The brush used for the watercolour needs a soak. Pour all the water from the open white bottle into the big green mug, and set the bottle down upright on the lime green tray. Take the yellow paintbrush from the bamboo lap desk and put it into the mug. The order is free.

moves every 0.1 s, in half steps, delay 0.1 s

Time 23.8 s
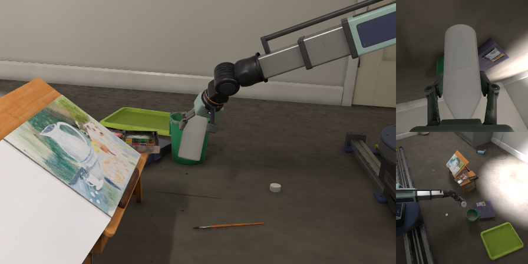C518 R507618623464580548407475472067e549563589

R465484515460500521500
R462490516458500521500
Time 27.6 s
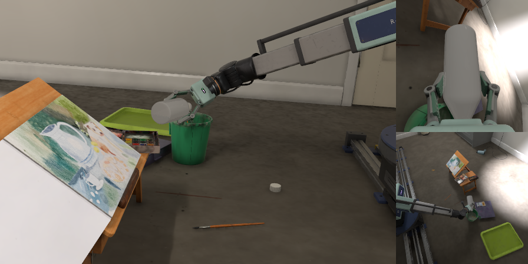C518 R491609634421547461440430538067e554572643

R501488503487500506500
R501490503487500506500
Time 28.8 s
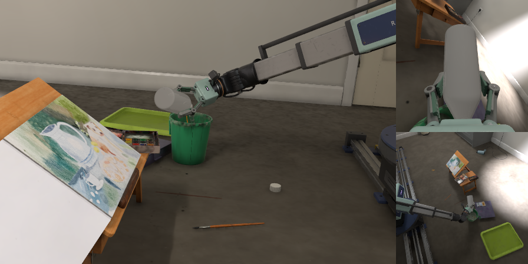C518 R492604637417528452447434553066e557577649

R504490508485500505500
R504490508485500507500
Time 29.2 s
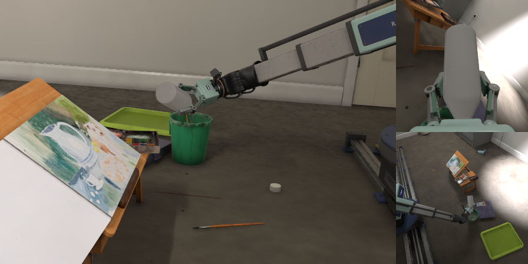C518 R492602638416520450450437559066e558579652

R505492508486500508500
R505492508485500507500
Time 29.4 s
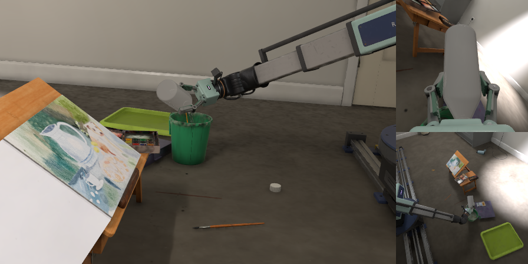C518 R493601639415516449451438561066e558580653

R505492508485500505500
R504492508487500506500
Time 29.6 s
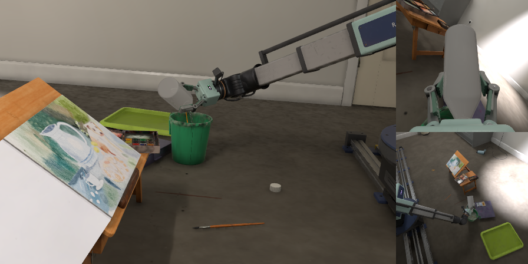C518 R493601639415513449452439563066e558581654

R503490510487500506500
R503492510486500508500
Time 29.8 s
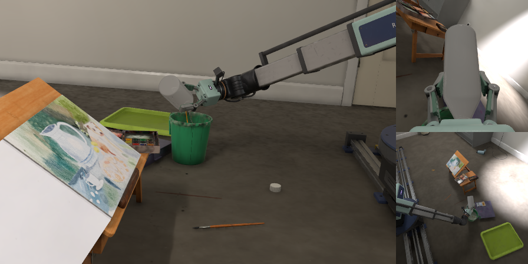C518 R494600640415509448453441566066e559583655

R504492508487500506500
R504494506490500505500
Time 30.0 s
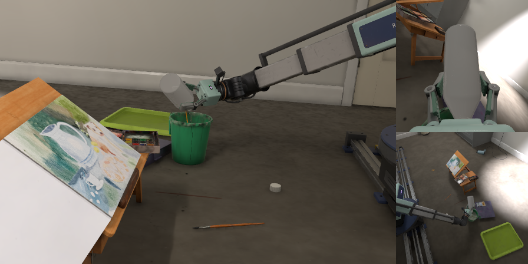C518 R494599641415506448455443569066e559584656

hold
R501498503
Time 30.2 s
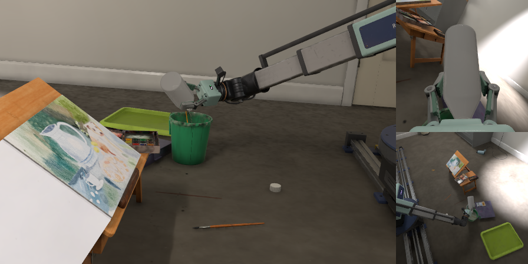C518 R494599641415503448455444570066e559585656

hold
hold
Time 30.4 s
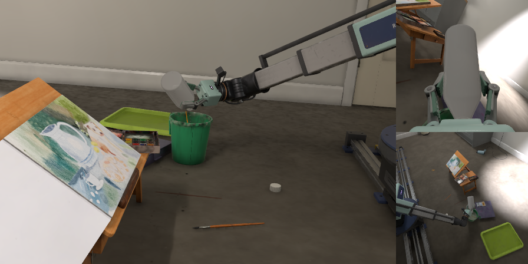C518 R494599641415503448455444570066e559585656

hold
hold
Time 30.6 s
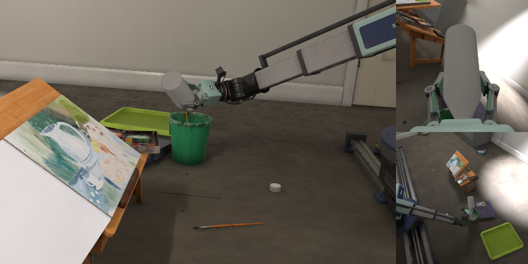C518 R494599641415503448455444570066e559585656

hold
hold
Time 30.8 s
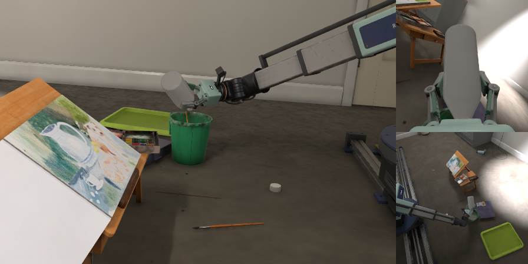C518 R494599641415503448455444570066e559585656

hold
R500502500
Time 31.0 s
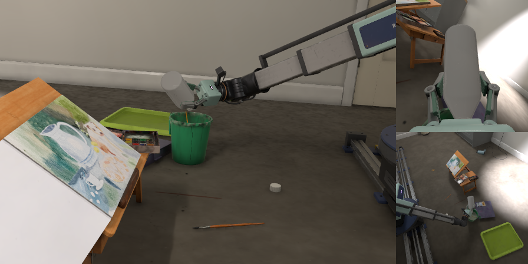C518 R494599641415503448455444570066e559585656

R498506495510500497500
R494512487521500491500
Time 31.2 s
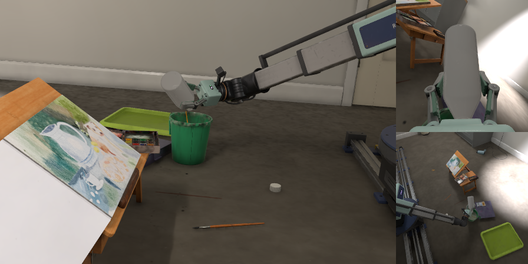C518 R494599641415504448455444569066e559585656

R489518477534500483500
R487524472547500477500
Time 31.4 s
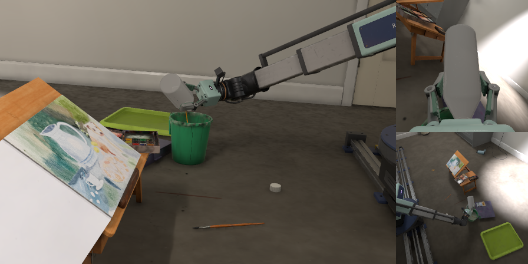C518 R494600640415509448454441566066e559584656

R486528469557500472500
R487530472564500470500
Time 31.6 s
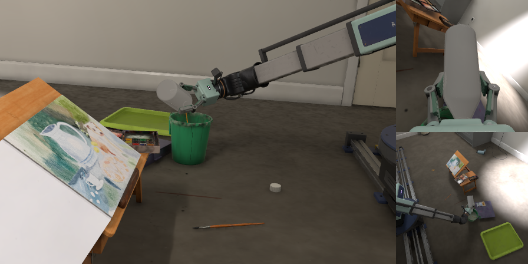C518 R492603637417526452448434554066e557577650

R491522479565500469500
R493506491564500470500
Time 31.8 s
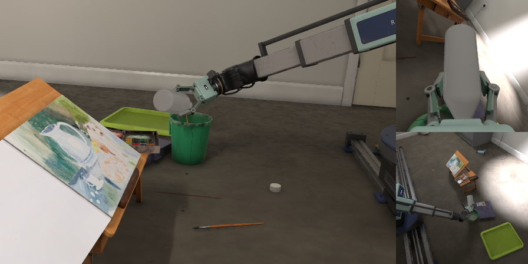C518 R491605635420542458441430541066e555571645

R493462519557500474500
R492418550551500476500
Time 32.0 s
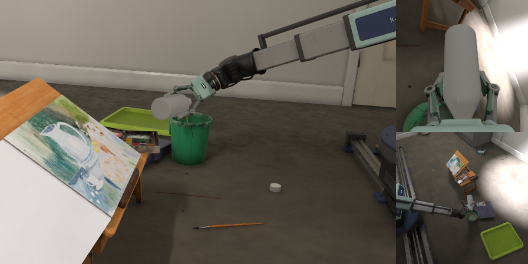C518 R490604635424556467436429529066e553563641

R487402591551498476500
R482412623556498476500
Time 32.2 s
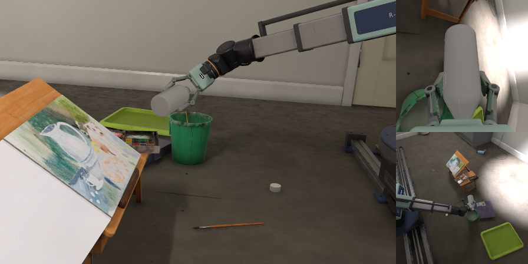C518 R490596641428565475431430518066e550551642

R478436645563498474500
R477454654565498473500
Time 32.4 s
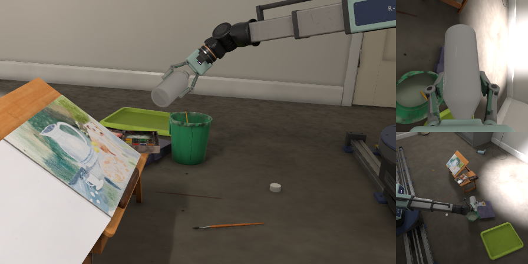C518 R489591650432571483427432509066e548546644

R479470654568498472500
R479480654568498472500
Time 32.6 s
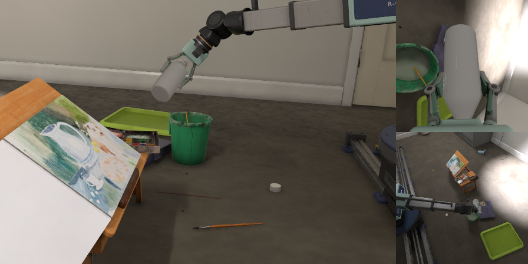C518 R487587663438579497422438496066e543539649

R480488652571498471500
R478494652569496470500
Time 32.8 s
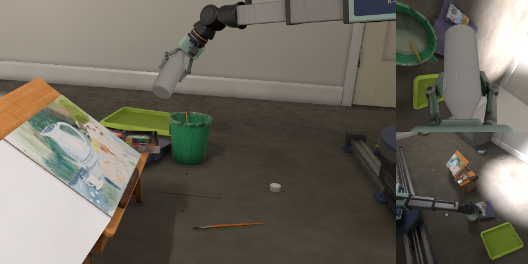C518 R485585679447583516416449481066e535534655

R477500654569496470500
R478506658568498472500
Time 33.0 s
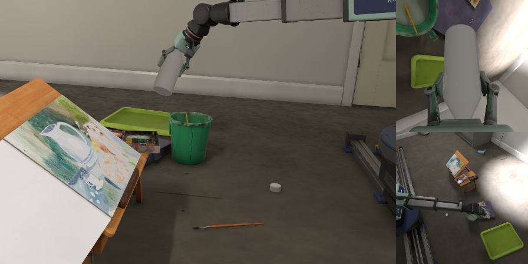C518 R483585692453583532412462471066e530534659

R476518662568498472500
R477532664565498473500
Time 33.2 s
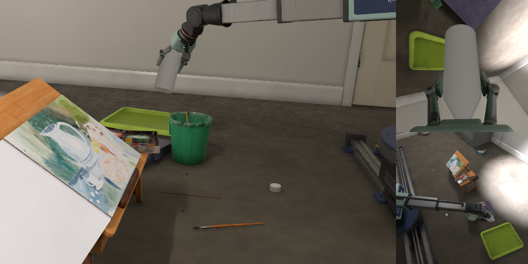C518 R481585705460578547410475465066e524537664

R477554660558496475500
R477574654548498479500
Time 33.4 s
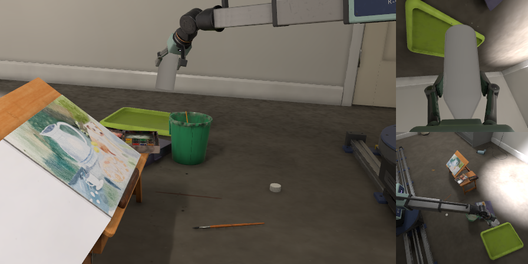C518 R479588719465572560409489460066e519543670

R479602637533498487500
R482622617
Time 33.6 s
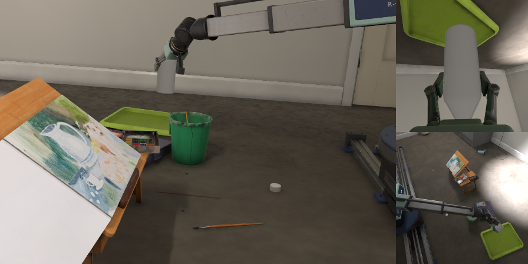C518 R478593729468567567409497459066e517547674

R487640591
R492646567
